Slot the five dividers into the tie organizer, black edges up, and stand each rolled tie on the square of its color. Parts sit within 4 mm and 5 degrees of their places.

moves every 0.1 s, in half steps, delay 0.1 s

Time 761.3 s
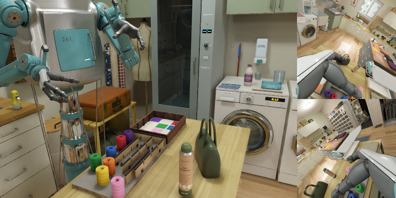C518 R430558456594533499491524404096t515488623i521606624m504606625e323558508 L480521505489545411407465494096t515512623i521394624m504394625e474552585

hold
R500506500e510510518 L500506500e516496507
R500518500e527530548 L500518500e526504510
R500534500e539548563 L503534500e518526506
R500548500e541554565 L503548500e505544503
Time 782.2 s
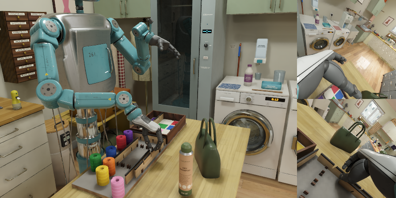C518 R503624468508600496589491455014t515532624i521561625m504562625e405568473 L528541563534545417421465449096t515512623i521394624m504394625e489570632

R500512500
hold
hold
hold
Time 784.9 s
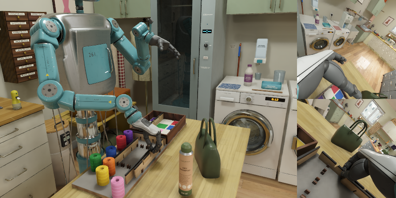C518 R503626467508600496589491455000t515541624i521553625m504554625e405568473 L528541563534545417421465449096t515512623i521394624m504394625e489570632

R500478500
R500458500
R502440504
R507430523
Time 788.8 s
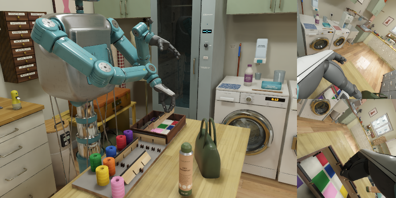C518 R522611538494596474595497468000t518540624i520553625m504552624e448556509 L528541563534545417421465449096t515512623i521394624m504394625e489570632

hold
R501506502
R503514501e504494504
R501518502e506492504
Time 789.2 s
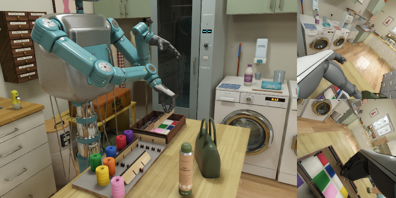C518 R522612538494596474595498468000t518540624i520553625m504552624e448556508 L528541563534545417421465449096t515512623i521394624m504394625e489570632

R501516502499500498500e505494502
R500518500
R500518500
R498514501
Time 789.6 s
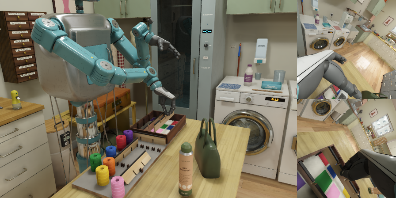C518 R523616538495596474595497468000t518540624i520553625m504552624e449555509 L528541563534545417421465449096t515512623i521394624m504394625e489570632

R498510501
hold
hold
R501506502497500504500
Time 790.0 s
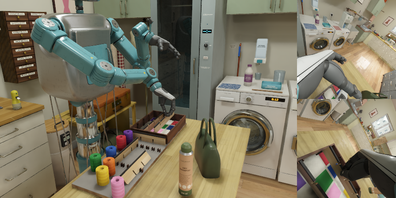C518 R523617538495596474595496468000t518540624i520553625m504552624e449555509 L528541563534545417421465449096t515512623i521394624m504394625e489570632

R500510500496500504500
R498518501495500503500
R498526501
R498530501
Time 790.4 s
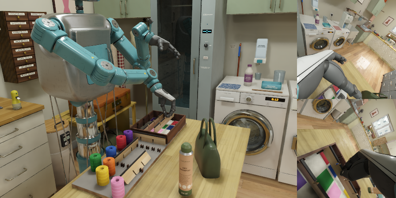C518 R523619538493596471595497468000t518541624i520553625m504552624e449555511 L528541563534545417421465449096t515512623i521394624m504394625e489570632

R499530498
R499522498
hold
hold
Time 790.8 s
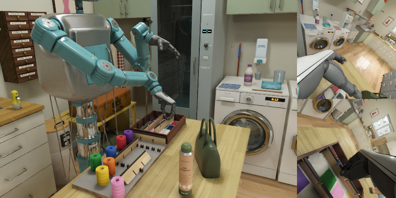C518 R523622538494595471595497468000t518540624i520553625m504552624e449556514 L528541563534544417421465449096t515512623i521394624m504394625e489570632

hold
R496504497t503524489i499483492m500493496
R498500496t501508497i500494498m500498499
R499500498t499500500i499500500m500501500
R498500501t498499500i497501500
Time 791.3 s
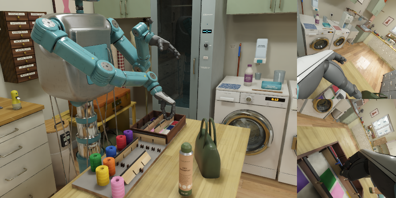C518 R523622537493595471595497468000t520539624i523554626m504552624e449556513 L528541563534545417421465449096t515512623i521394624m504394625e489570632

R498490501t498499500i499502500m500502500
R497478499t499498500i499502500m500502500
R494468492507504501500t499495500i499506499m500506500
R487468482515508499500t498495500e496494451
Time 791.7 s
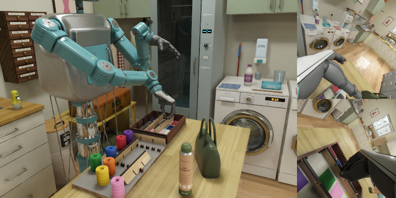C518 R522620538493596471595497468003t518538624i521557626m504554624e449556512 L528541563534545417421465449096t515512623i521394624m504394625e489570632

R480480472524512499500i500504500m500505501e487496433
R475492468530514498500t498498500e480498427
R475500468531514500500e472504436
R480502472527514500500e470508448
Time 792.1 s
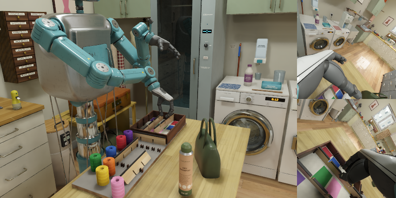C518 R518615533492599488592502461013t516533624i521562626m504560625e446555499 L528541563534545417421465449096t515512623i521394624m504394625e489570632

R483504479520510499500
R488506486511506499500
R495514494504502500500
R497522499
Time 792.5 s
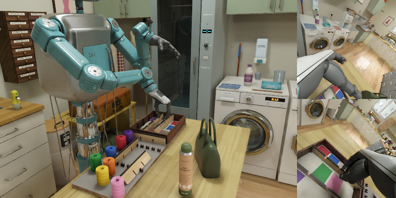C518 R515616529493600503589508455013t516533624i521561626m504561625e441557491 L528541563534545417421465449096t515512623i521394624m504394625e489570632

R498528501
R498532501501500502500i501500500
R498534501i501501500
R498530501
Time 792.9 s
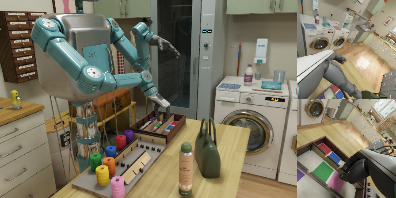C518 R515620529493600504589508455013t516533624i521560625m504561625e440559492 L528541563534545417421465449096t515512623i521394624m504394625e489570632

R495526503
R493526504i501505502m500503502
Ri501506502
Ri501507503m500505502
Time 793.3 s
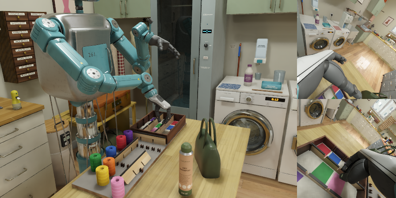C518 R515621528494600504589507455010t516533624i521557624m504559624e440559492 L528541563534545417421465449096t515512623i521394624m504394625e489570632

Ri501508503
Ri501509503m500506503
R493522504i501510503m500506503
R494508505i501511503m499506503
R494492505m499507503
R496484502i501509503
R498476496i500499500m500502501
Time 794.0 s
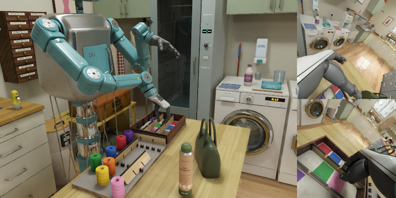C518 R514620529493600504589509455018t516533624i522567627m504564627e440559491 L528541563534545417421465449096t515512623i521394624m504394625e489570632

R490466485499500498500i499494499m501497499e498484474
R478458469m501496498
R461464448498500496500
R448472427497500495500i500498499m500498499
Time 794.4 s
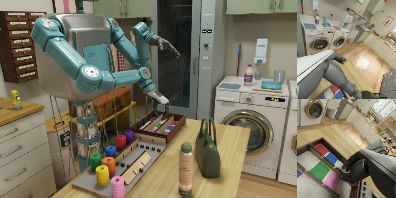C518 R512614526493600504589508455015t515532624i521563626m504563626e438556486 L528541563534544417421465449096t515512623i521394624m504394625e489570632

R441482418496500493500
R438492415496500493500e427486425
R438500415496500496500
R438504415496500496500
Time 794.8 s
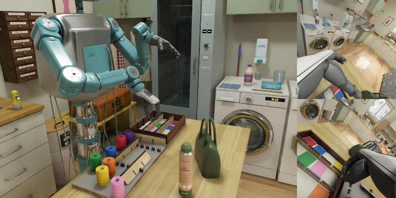C518 R499609507499600501589501455014t515532624i521561625m504561625e420554466 L528541563534544417421465449096t515512623i521394624m504394625e489570632

R438510415496500493500
R438516415496500493500
R439522417497500495500e417472459
R443526421497500495500e423470467
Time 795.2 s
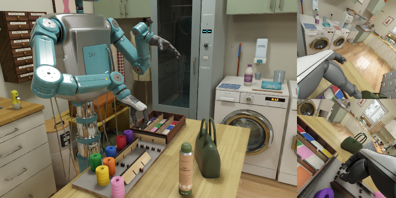C518 R486612488504600498589495455013t515532624i521561625m504561625e401549456 L528541563534544417421465449096t515512623i521394624m504394625e489570632

R451528433497500495500e436478478
R463528447497500495500e452486488
R475522463
R485516478
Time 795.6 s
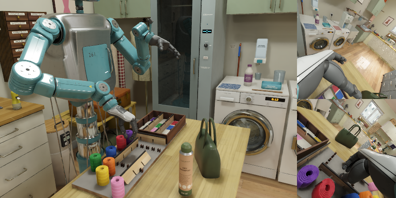C518 R476617475508600496589491455013t515532624i521561625m504561625e390546453 L528541563534545417421465449096t515512623i521394624m504394625e489570632

R493508490
hold
hold
hold
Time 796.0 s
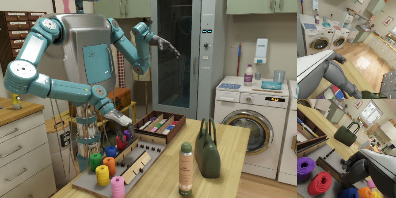C518 R475619473508600496589491455013t515532624i521561625m504561625e389545453 L528541563534545417421465449096t515512623i521394624m504394625e489570632

R501516502
R501532502498500501500
R501534502
R500526500
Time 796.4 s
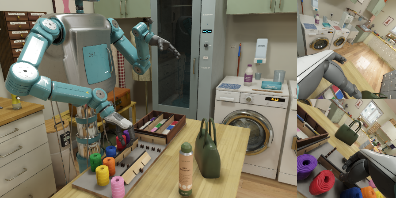C518 R475623473508600496589491455013t515532624i521561625m504561625e390547454 L528541563534545417421465449096t515512623i521394624m504394625e489570632

R500518500
R500510500
R500504500
hold
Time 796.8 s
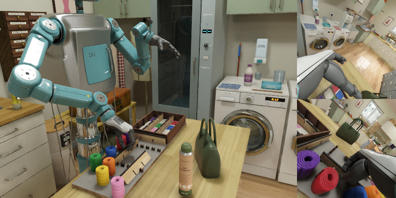C518 R475626474508600496589491455013t515532624i521561625m504561625e391549455 L528541563534545417421465449096t515512623i521394624m504394625e489570632

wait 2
Rt500505500i500496500m500495500
hold
Rt500505500i500495500m500495500
Rt500505500i500495500m500495500
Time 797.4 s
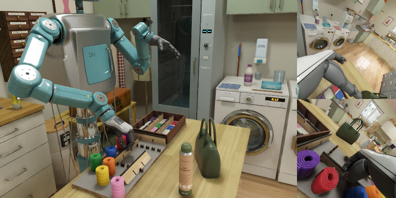C518 R475626473508600496589491455005t516537625i521557625m504557625e391549455 L528541563534545417421465449096t515512623i521394624m504394625e489570632

Rt500505500i500495500m500495500
Rt500503500i500495500m500495500
Rt500507497i499496498m500498498
Rt502521491i499488494m500495496
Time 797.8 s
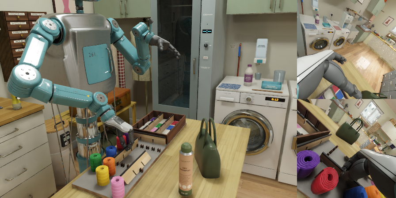C518 R475626473508600496589491455001t515538625i521554626m504554626e391549455 L528541563534545417421465449096t515512623i521394624m504394625e489570632

Rt504532483i498482490m501491494
Rt504533482i498480489m501489494
Rt504532483i497479489
hold
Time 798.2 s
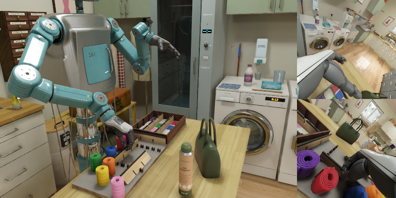C518 R475626473508600496589491455000t516541624i523553625m505554625e391549455 L528541563534545417421465449096t515512623i521394624m504394625e489570632

hold
Rt505531484
hold
Rt504531484
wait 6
R500490500
R500478500
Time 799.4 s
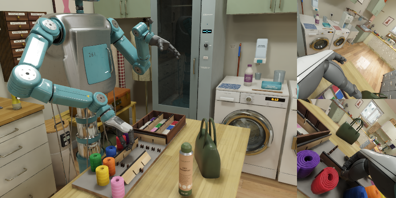C518 R475626473508600496589491455000t516541624i522553625m505554625e391549455 L528541563534545417421465449096t515512623i521394624m504394625e489570632

R500456500
R502438504
R511428517501496502500e505470484
R520430532501488502500e519474488
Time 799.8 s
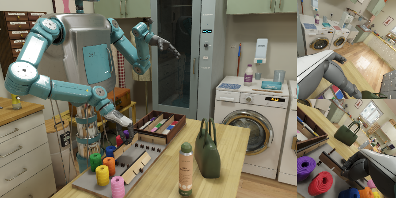C518 R475618474508600496589491455000t516541624i522553625m505554625e389546453 L528541563534545417421465449096t515512623i521394624m504394625e489570632

R528452548500476500500e526486494
R533476557500468500500
R534490559500462500500
R536492558500462500500
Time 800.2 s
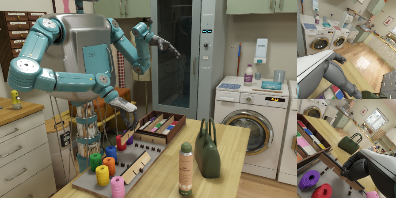C518 R480607483508600497595491469000t516541624i522553625m505554625e395543451 L528541563534545417421465449096t515512623i521394624m504394625e489570632

R536494558501462502500
R537498560501462502500
R537498560500462500500
R536498558500462500500
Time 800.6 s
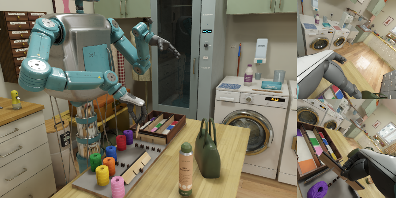C518 R488606496507600499600493497000t516541624i522553625m505554625e403543453 L528541563534545417421465449096t515512623i521394624m504394625e489570632

R534500559500462500500e553490512
R536500558500462500500
R536500558500462500500
R537502560501462502500
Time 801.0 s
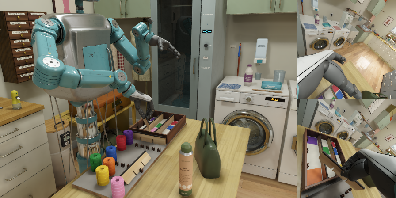C518 R497606510507600501596493529000t516541624i522553625m505554625e418541457 L528541563534545417421465449096t515512623i521394624m504394625e489570632

R535504561501462502500
R534504559500462500500
R534504559502462499500
R536506558500462500500e567472540
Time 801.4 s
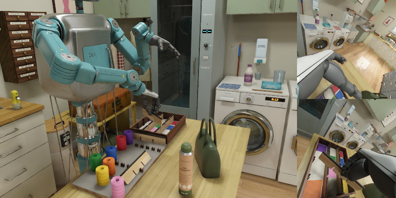C518 R504607523506600503584493554000t516541624i522553625m505554625e431538463 L528541563534545417421465449096t515512623i521394624m504394625e489570632

R536508558500462500500
R536508558500462500500
R536508558500462500500
R535508556500464500500
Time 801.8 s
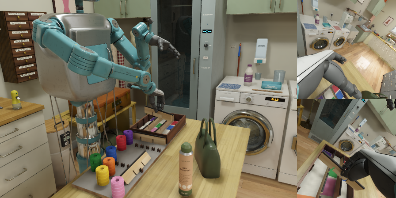C518 R511609534505600504568493573000t516541624i522553625m505554625e441535472 L528541563534545417421465449096t515512623i521394624m504394625e489570632

R531512554500468500500
R526514547500474500500
R520510537500484500500
R512506525
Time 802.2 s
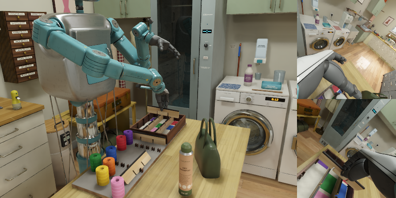C518 R518611545503600506549494587000t516541624i522553625m505554625e449541486 L528541563534545417421465449096t515512623i521394624m504394625e489570632

R505504511
hold
hold
R500500500
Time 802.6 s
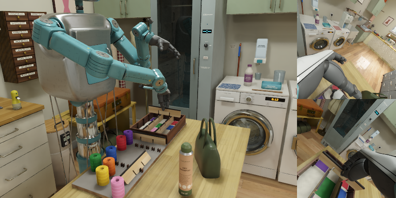C518 R519612549503600506547494588000t516541624i522553625m505554625e451542490 L528541563534545417421465449096t515512623i521394624m504394625e489570632

R500502500
R500510500501498497500
R497518499500496496500
R497520499
R500514500
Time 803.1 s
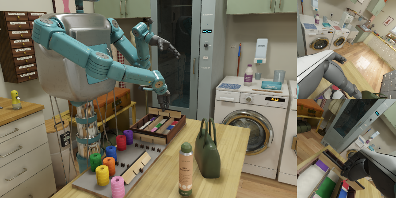C518 R519614549504600506546493589000t516541624i522553625m505554625e450543491 L528541563534545417421465449096t515512623i521394624m504394625e489570632

R501514502
R500520500
R498528501
R499538498
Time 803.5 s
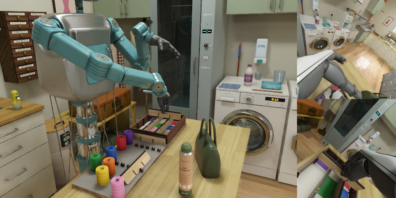C518 R519617549505600506545492589000t516541624i522553625m505554625e450545492 L528541563534545417421465449096t515512623i521394624m504394625e489570632

R502536499
R500536496
R500534496
Rt505531484
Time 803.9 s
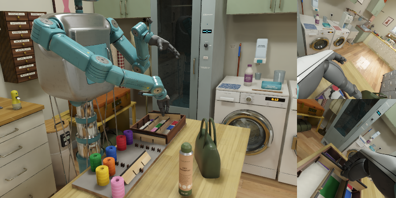C518 R519620549506600506545492589000t516541624i522553625m505554624e449548495 L527541563534544417421465449096t515512623i521394624m504394625e489570633

R500532496t504531484
hold
R500530496t502524489i498484492m500492496
R498516496t501509497i499495498m500497499
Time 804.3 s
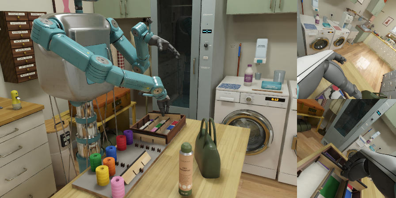C518 R519620549506600506545492589000t517541624i522553625m505553624e449548495 L528541563534544417421465449096t515512623i521394624m504394625e489570633

R500504496t500499500i501500500m500501500e503490492
R500500496i501501500m500501500e504490494
Rt500498500i501501500m500502500e501496497
R499492498t500498500i500502500m500502500
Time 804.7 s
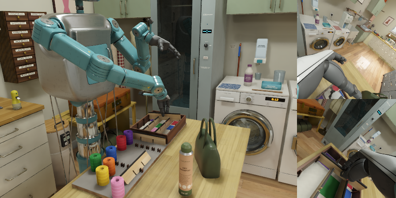C518 R519620549505600506545493589002t517539624i522555625m506556625e450546494 L528541563534545417421465449096t515512623i521394624m504394625e489570632

R499480498t500495500i500504500m500505500
R503464496496500502500t499495500i500505500m499505500
R504458494494500505500i499504500m499503500
R505470488487500509500
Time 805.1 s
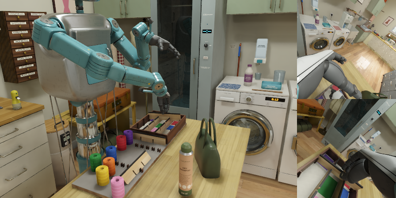C518 R519615548504600504545495589011t516534624i522560625m505560625e450544491 L528541563534545417421465449096t515512623i521394624m504394625e489570632

R507490483483500511500
R506502486485500510500m499500501
R504506491490500507500
R501518497
